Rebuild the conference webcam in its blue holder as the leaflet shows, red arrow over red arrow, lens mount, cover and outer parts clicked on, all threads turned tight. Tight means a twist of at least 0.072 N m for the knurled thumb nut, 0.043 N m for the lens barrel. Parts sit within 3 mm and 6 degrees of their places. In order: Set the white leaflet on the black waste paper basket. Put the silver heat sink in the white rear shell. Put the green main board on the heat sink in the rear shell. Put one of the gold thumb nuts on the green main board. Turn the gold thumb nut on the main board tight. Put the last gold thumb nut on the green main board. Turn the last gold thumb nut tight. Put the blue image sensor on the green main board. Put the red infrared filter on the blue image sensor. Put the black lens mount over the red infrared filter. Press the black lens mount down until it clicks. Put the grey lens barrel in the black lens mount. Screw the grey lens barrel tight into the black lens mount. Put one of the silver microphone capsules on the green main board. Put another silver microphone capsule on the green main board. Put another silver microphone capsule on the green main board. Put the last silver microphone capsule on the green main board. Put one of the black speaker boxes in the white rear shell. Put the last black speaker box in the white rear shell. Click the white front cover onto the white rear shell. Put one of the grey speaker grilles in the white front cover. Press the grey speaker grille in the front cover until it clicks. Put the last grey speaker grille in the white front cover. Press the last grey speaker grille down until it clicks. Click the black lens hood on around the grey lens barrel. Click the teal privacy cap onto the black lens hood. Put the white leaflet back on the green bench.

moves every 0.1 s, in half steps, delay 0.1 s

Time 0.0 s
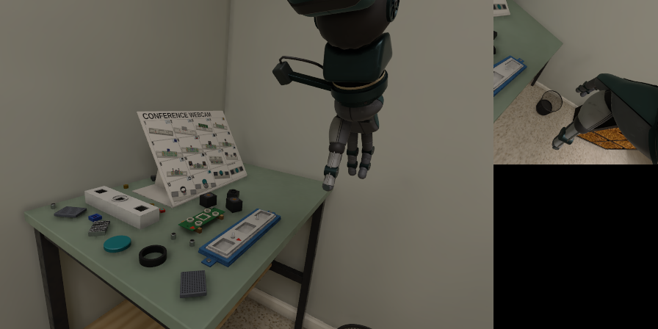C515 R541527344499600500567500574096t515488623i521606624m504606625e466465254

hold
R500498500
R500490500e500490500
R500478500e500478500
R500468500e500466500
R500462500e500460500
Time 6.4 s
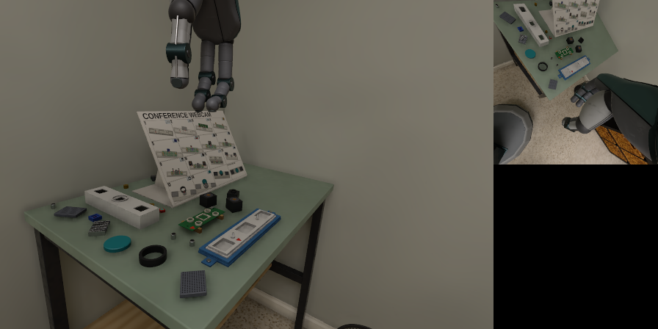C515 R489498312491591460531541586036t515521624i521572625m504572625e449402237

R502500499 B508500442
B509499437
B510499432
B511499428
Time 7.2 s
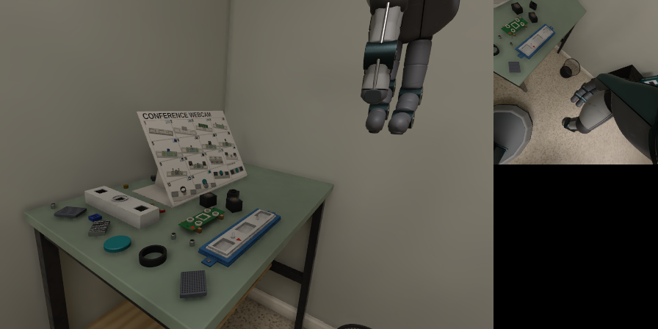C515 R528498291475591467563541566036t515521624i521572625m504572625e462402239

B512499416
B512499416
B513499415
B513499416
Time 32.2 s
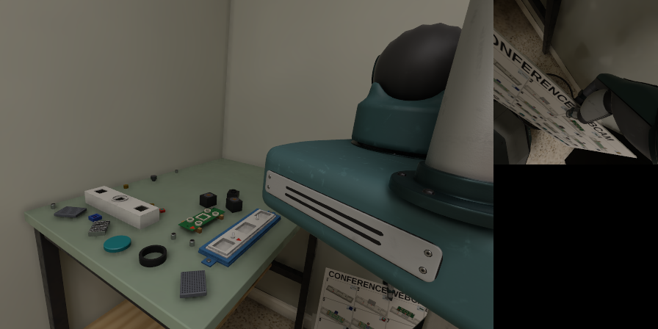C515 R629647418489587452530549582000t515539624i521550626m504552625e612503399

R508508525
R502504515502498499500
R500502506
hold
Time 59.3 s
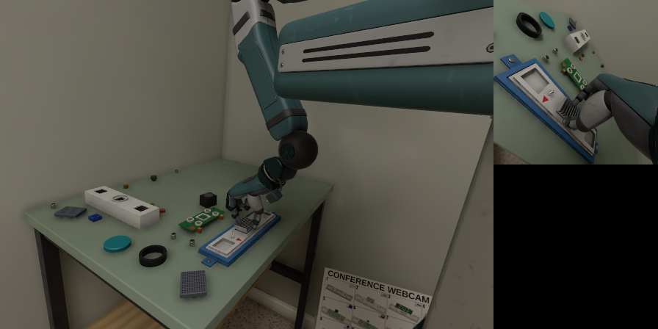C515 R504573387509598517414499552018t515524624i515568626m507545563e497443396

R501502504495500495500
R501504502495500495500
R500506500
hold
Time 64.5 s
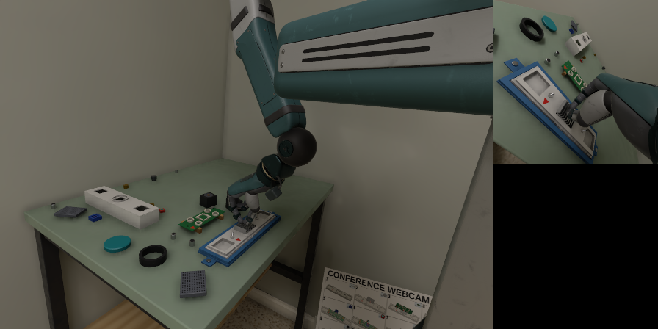C515 R503572386509598517413500550000t515538623i516558624m506543573e496441395

Rt501500500i500500501m500500501
Rt500505499i500495499m500500499
Rt500498501i500501501m500500501
hold
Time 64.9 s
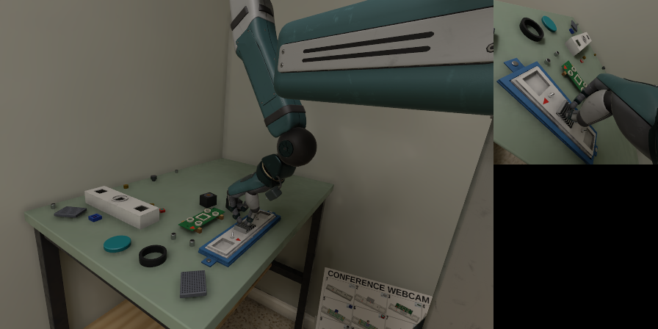C515 R503572386509598517413500550000t516538624i516557625m506543574e496441395

hold
Rt500498500
Ri499501500
R500504500
R500510500
R502512501i499502500
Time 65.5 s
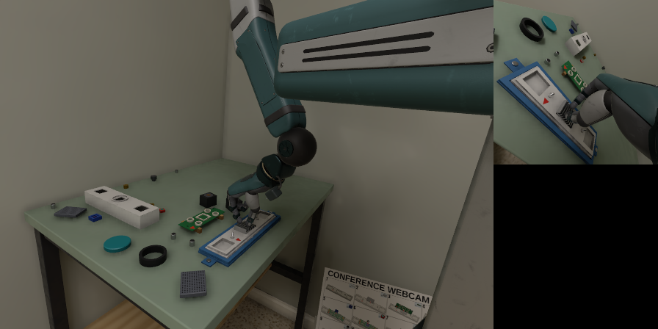C515 R503572386509598517413499550002t515534624i516559625m506543574e496442395

R501512502
R503512505498502499500
R503514505
R501516502
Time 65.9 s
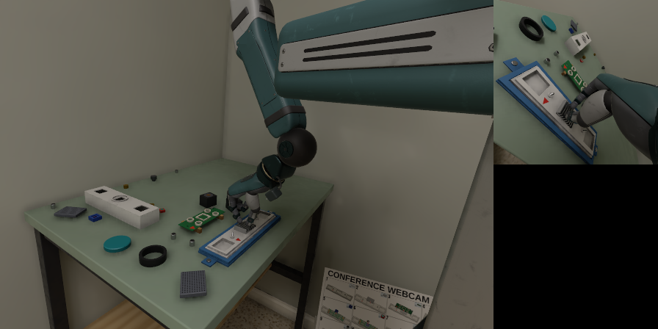C515 R503572387509598517414499551001t515535624i516558625m506544575e496442395

R500518500
R500520500
Rt501504499i500498499m500500499
Rt501508498i501494498m500500497
Rt502509497i501492497
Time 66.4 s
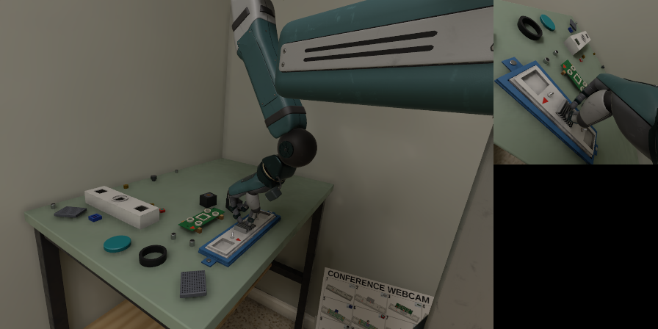C515 R503572387509598517414499551001t514535624i516558625m506544574e496442395

Ri501493498m500500497
R503516495499498498500t502504499m500500497
Rm500500497
Rm500500497
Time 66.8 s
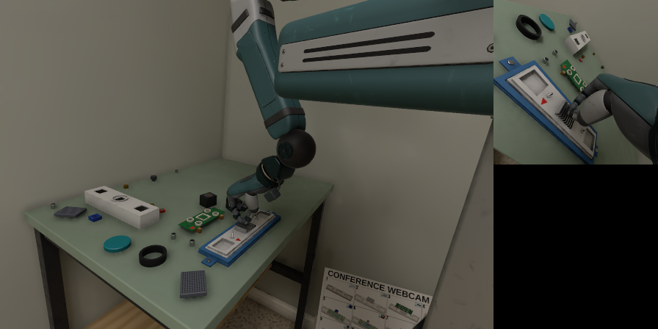C515 R503573387508598517414498550000t515542622i517553623m506544571e496442395

R503512497m500500497
R503506497m500500497
R503500495m500500497
R503496497m500500497
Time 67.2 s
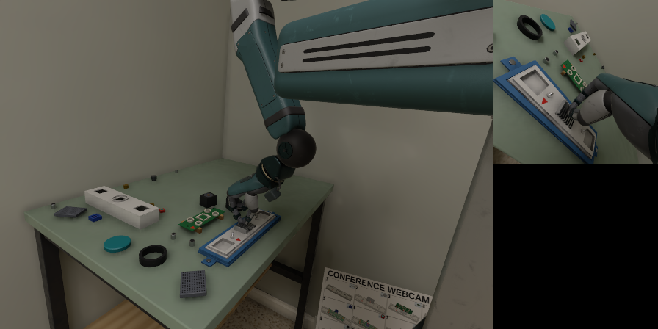C515 R503573387509598517414499550000t515542622i517554623m506544567e496442395

R501494498t501502500i500498500m500500497
Rt500493502i499506502m500499506
R500498500i499506502
hold
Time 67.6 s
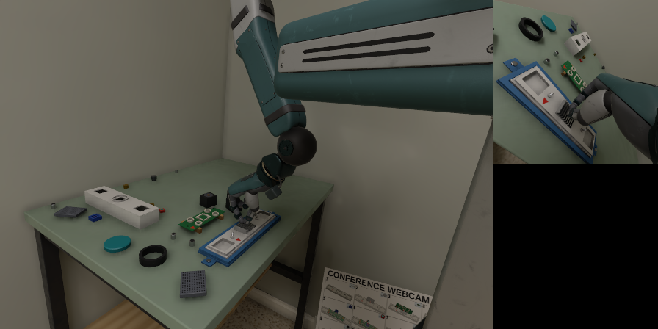C515 R503572386509598517413500550000t515540623i517554624m506544565e496441395

hold
Rt500487500i499512500m500500502
Rt500482500i499518500m500500502
Rt500484500m500500502
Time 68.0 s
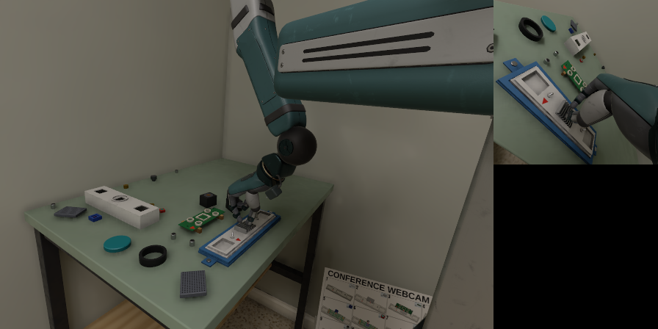C515 R503572386509598517413500550004t515533624i516561625m506543572e496441395

Rm500501502
hold
hold
hold
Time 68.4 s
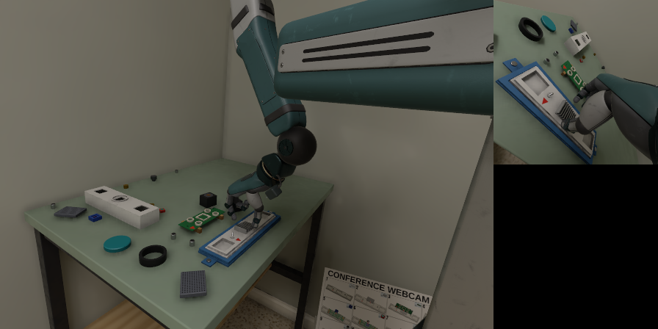C515 R503572386509598517413500550029t515517624i515577625m506544574e496441395

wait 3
R495506495500498500500
R492514490500496500500
R496516491500496500500
R499514496
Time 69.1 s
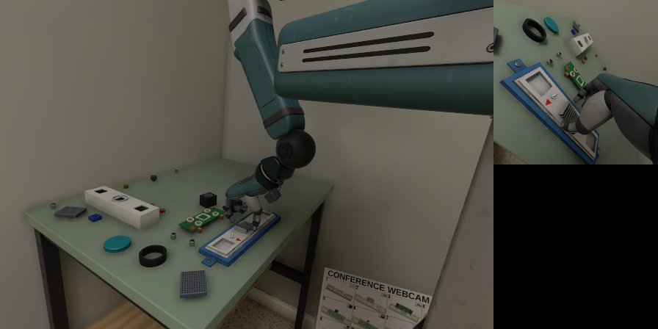C515 R502573385509598517412500548029t515517624i515577625m506544574e495442394

hold
R500502500
Rt500506500i500494500
Ri500490500
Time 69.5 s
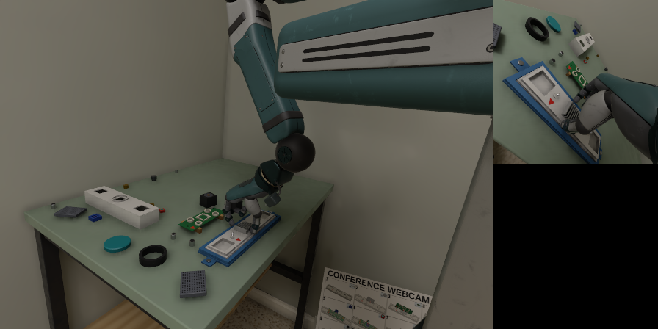C515 R502575385509598517412500548028t515517624i515577625m506544574e494444394

Ri500495500
Rt500504500i500495500
Rt500501500i500499500
Rt501504499i501495499m500500498
Rt501507498i501492498m500500497
Rm500500497
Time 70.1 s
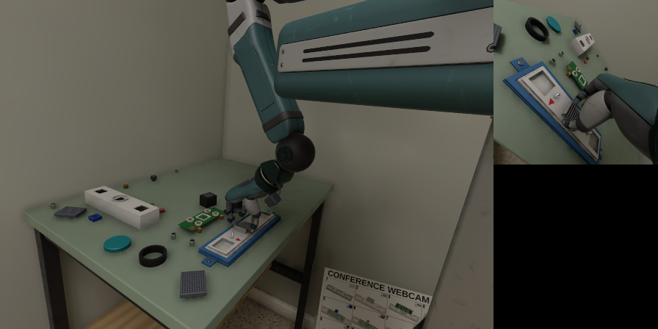C515 R502575385509598517412500548020t515522624i515570625m506544573e494444394

Rm500500497
Rm500500497
Rm500500497
Rm500500497
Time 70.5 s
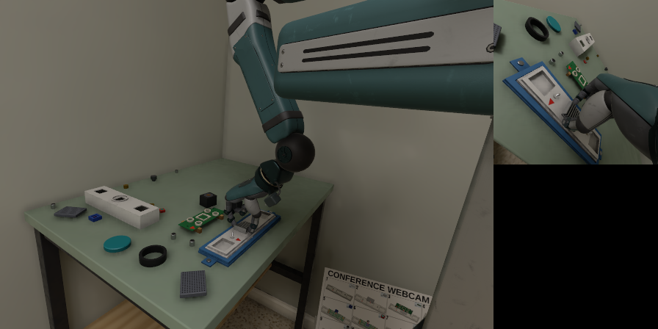C515 R502575385509598517412500548020t515522624i515569625m507544569e494444394

hold
R501500502m500500497
R503500503500502500500
Rm500500497
R501500502
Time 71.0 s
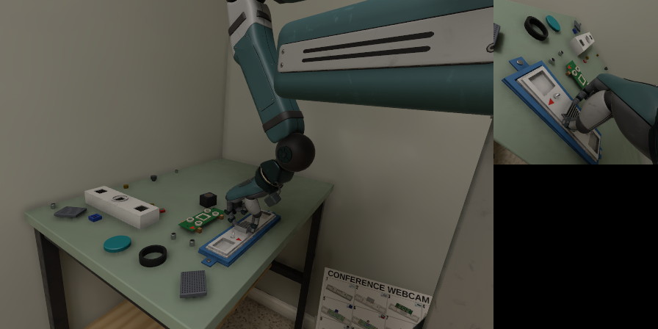C515 R503575385509598517413500549020t515522624i515569625m507544565e495444394

hold
Rm500501498
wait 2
Rt500506499i501494499m500500501
Rt500503500i501498500m500499505
Rt500499500i500503500m500497508
Rt500497500i500505500m500499507
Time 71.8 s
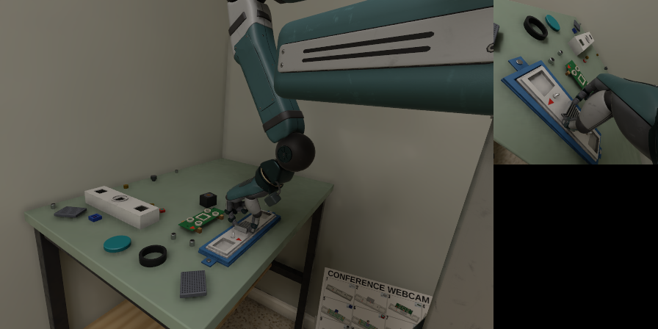C515 R503575385509598517413500549020t516522624i515569625m507544565e495444395

Ri499506500m500500506
Ri500503500m500501505
hold
hold
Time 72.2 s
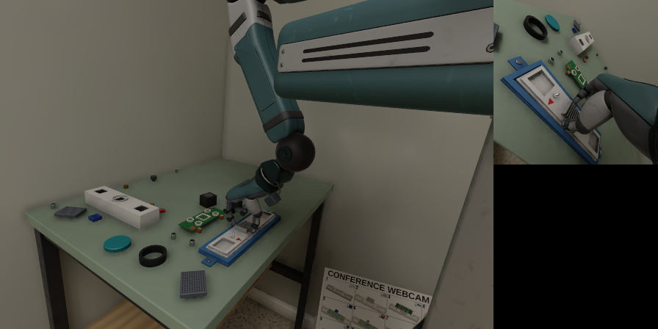C515 R503575386509598517413500549025t515519624i515575625m507543573e495444395

Rt500505500i500495500
hold
hold
Rt500499500i500498500
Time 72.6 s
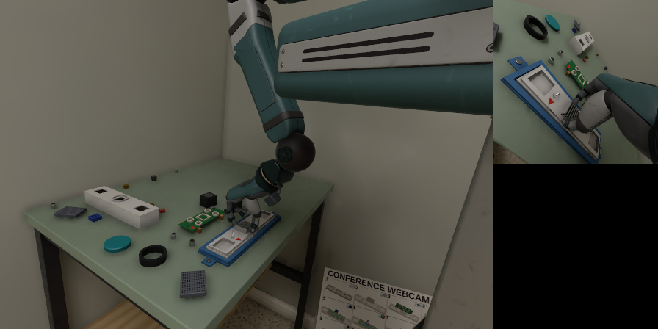C515 R503575386509598517413500549020t515522624i515570625m507544574e495444395

Rt500503500i500497500m500500499
Rt500507499i501493499m500500497
Rt500510499i501491498
Rm500500497
Rt500509498m500500497
Rm500500497
Rm500500497
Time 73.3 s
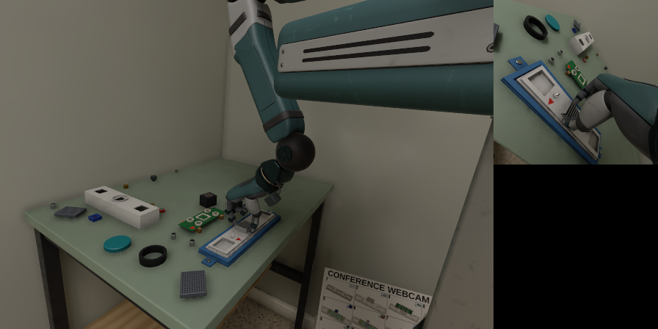C515 R503575386509598517413500549019t515523624i515570626m507544570e495444395

Rm500500497
hold
R500490500m500500497
R500470500
R500464506500502500500t501510499i501490498m500500497
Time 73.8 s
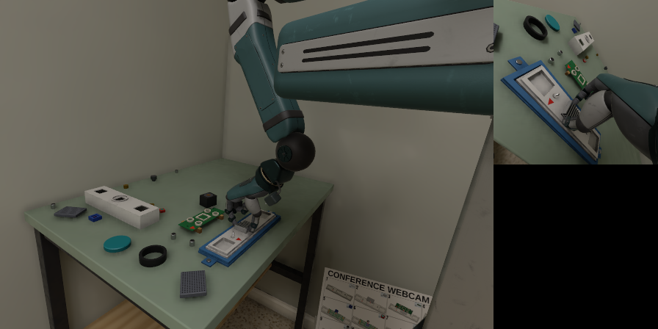C515 R503574386509598517413500549018t515524624i515569625m507544566e495443394

R505472520500506500500
R511486544500514500500
R516494573500524500500t501510498m500501499
R522498595500528500500
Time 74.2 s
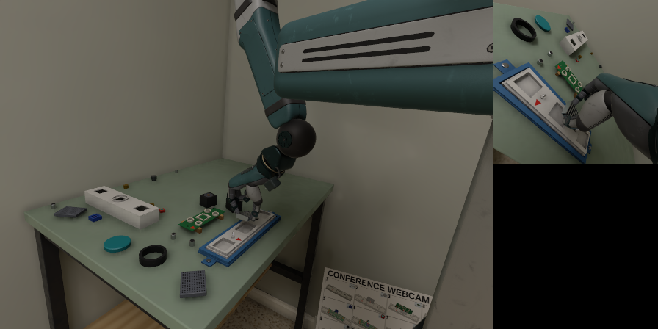C515 R504568392511598516417500555017t515524625i515568625m507544563e502434399

R526498604500528500500
R528500607500528500500
R527500609502526501500
R528498607502522501500
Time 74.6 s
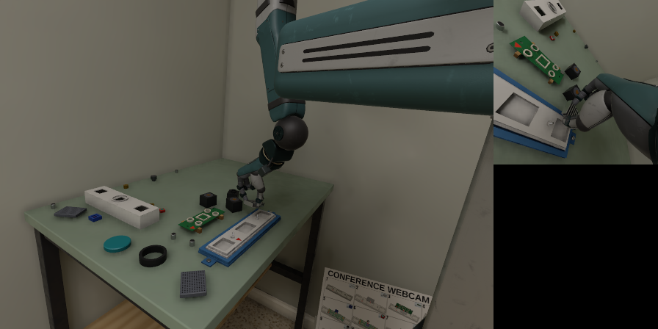C515 R509568411513598513429500570017t515524624i515568625m507545563e513430406

R529498603501520498500
R525510585501516498500
R519532563500510500500
R513542539500506500500
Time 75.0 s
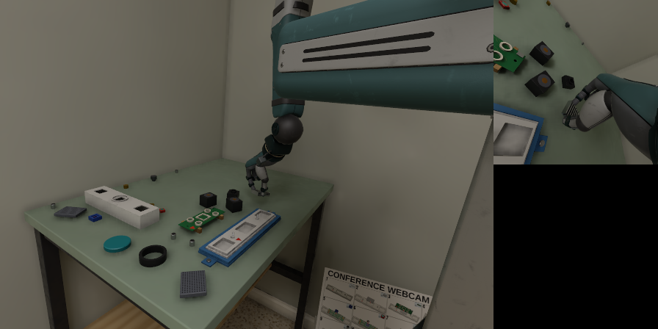C515 R515570434515598511440500580017t515524624i515568625m507545563e525431413

R506538516
R503526503502500501500
hold
R500502500
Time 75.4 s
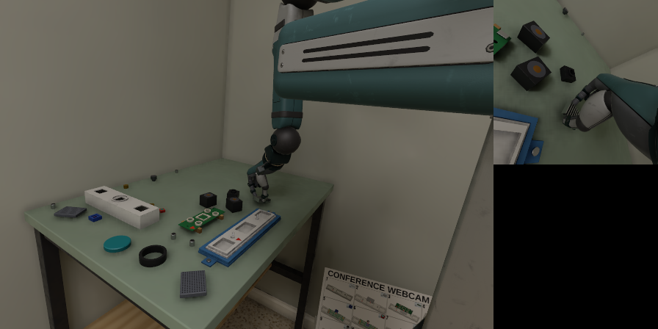C515 R516577437515598511442500581017t515524624i515568625m507545563e526436414

hold
hold
Rt500505499i501495499
Rt501500500i500499500
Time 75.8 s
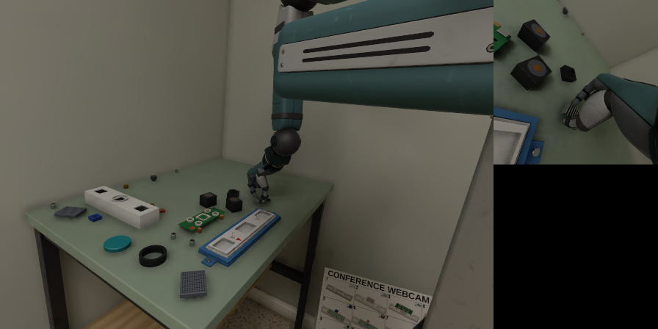C515 R516577437515598511442500581018t515524624i515569625m507545563e526437414

Rt500498500i500502500
Rt500496500i500504500
Rt500494500i500507500m500499503
Rm500499507
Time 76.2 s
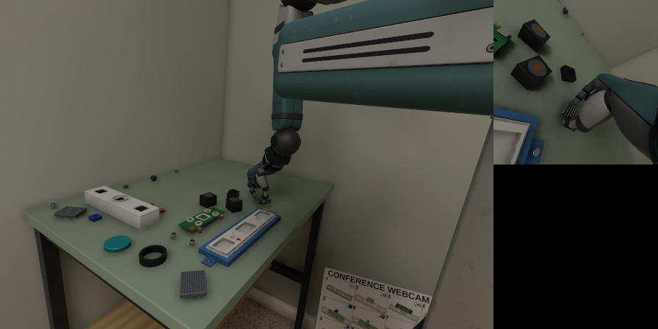C515 R516577437515598511442500581022t515521625i515572625m507545563e526437414

Rt500497500i500503500m500498507
Rm500499507
Rm499500505
hold
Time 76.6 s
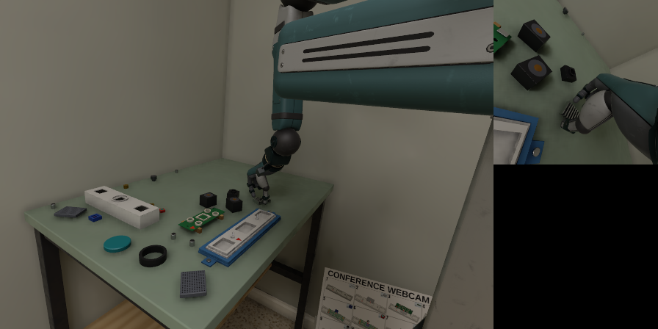C515 R516577437515598511442500581027t515517625i515576625m507543572e526437414

Rt500501500m500501502
hold
hold
R505502503500502500500
R512506509500504500500
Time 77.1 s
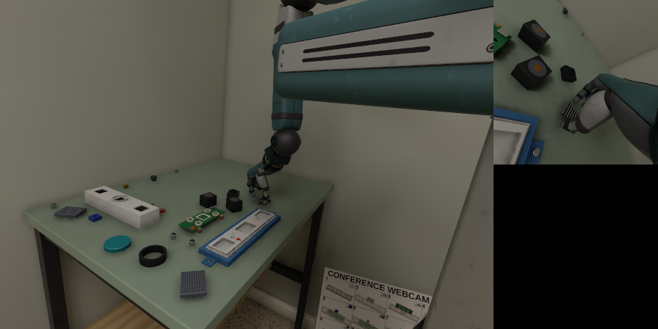C515 R516577437515598511442500581027t515518625i515576626m507544574e526437414

R512506509500504500500
R510504509
R505502505500502500500
hold
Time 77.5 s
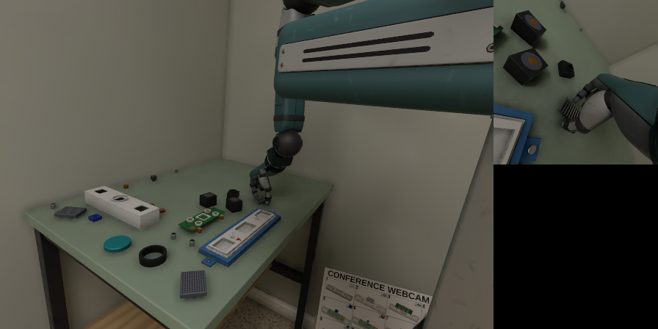C515 R518578439516598511444500583027t515518625i515576626m507544574e528438415

hold
Rt500505500i500495500
hold
Rt500505500i500495500
Rt500505500i500495500
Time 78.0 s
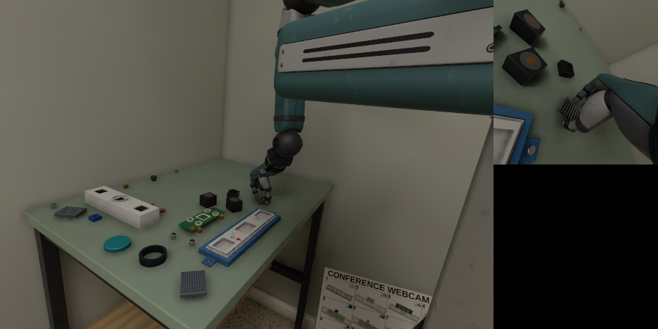C515 R518578439515598511444500583022t515521625i515572626m507544574e528438415

Rt500501500i500498500
Rt500505499i500494499m500500499
Rt500509498i501491498m500500497
Rt500511497i501490497
Rt500511497i501489497m500500497
Rt501511498m500500497
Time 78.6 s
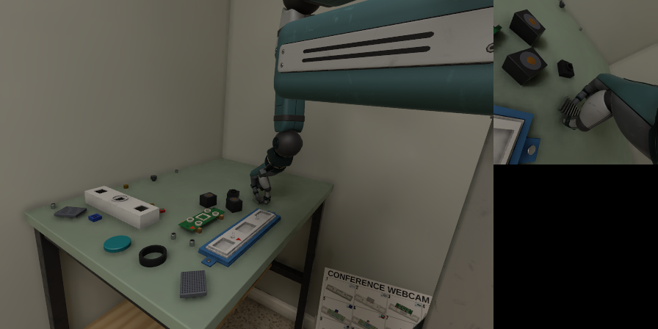C515 R518578439515598511444500583017t515525624i515569625m507544571e528438415

Rm500500497
Rm500500497
hold
R500496500m500500497
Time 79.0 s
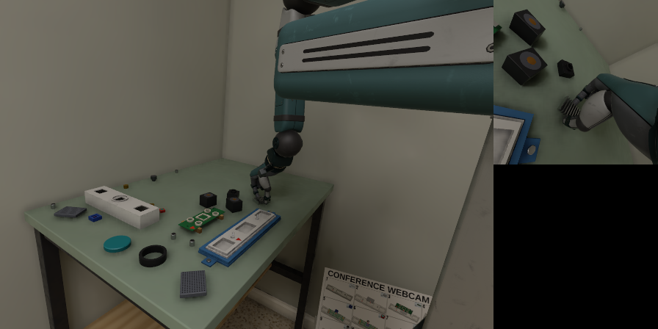C515 R518578439515598511444500583017t515525624i515569625m507544568e528438415

R500476500
R501456498m500500497
R499446489500498500500
R494448478500496500500
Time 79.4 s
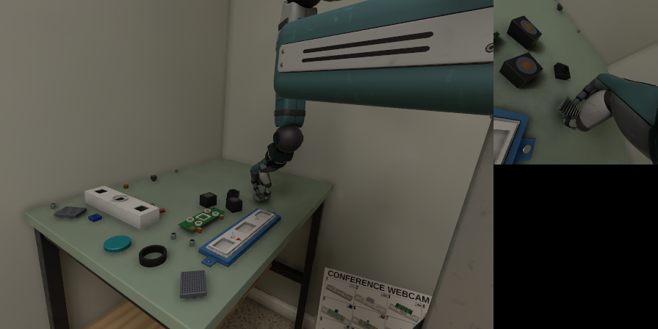C515 R518572439515598511444500583017t515525624i515569625m507544564e528430413

R488466453500492500500m500501498
R482488429500488500500
R478500409501482498500
R475500400501478498500
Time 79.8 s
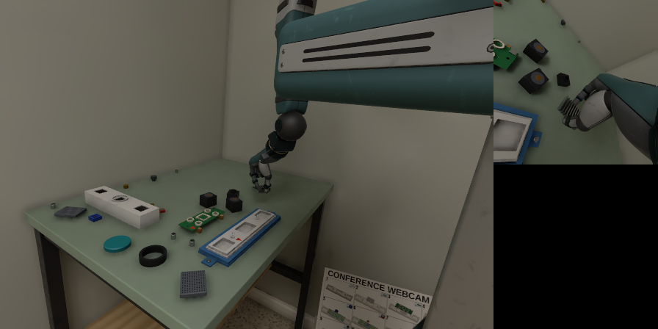C515 R515566427515598512438499579017t515525624i515569625m507545562e522426410

R472500395500478500500
R472500395500476500500
R472502395498474499500
R472504402498472499500
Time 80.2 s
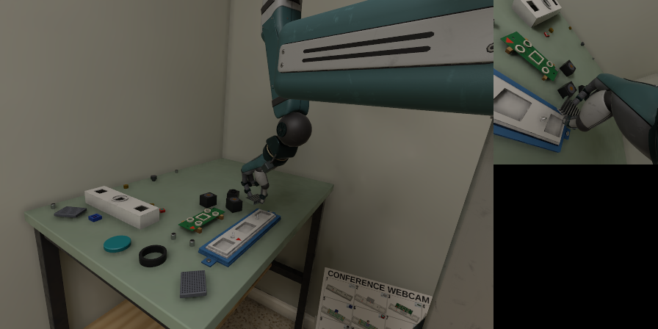C515 R510566408513598515427500568017t515525624i515569625m507545562e513429406

R476514417500474500500
R482526435500480500500
R489532462499488502500
R494530484
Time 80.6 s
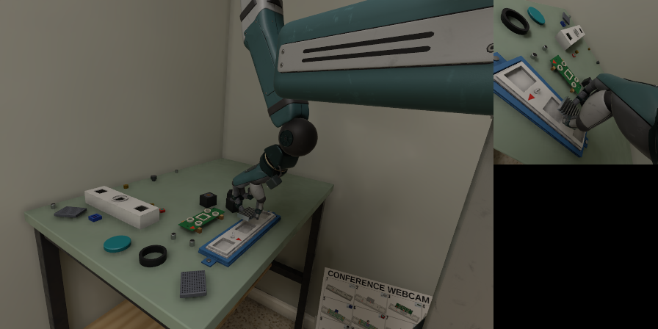C515 R505570389511598517415500553017t515525624i515569625m507545562e499440397

R497518495
hold
hold
hold
